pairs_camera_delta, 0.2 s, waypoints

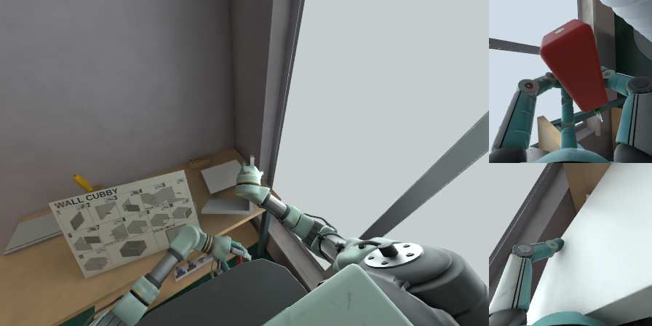R 25 38 764, 6 -16 99, -100 4 6, 8, tips 0 -19 145, -1 6 144, -10 7 143. L 9 366 629, 85 45 26, -43 89 -15, 29, tips 0 47 145, 14 -4 141, 5 -4 142. Base. Head -26 41. Camera 1506, 0 -75 -66

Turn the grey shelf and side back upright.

R: position x=+8 y=+1 z=-4 rotation rx=+11.5 ry=-7.1 rz=-4.8 grip=+41 thumb thumb_x=+0 thumb_y=+40 thumb_z=-32 index index_x=-36 index_y=-27 index_z=-54 middle middle_x=+40 middle_y=-24 middle_z=-46 | L: position x=+0 y=-1 z=+0 rotation rx=-0.1 ry=-0.1 rz=+0.1 grip=+6 thumb thumb_x=+0 thumb_y=-51 thumb_z=-24 index index_x=-40 index_y=+19 index_z=-39 middle middle_x=+32 middle_y=+26 middle_z=-51 | head pan=+0.1 tilt=+0.0
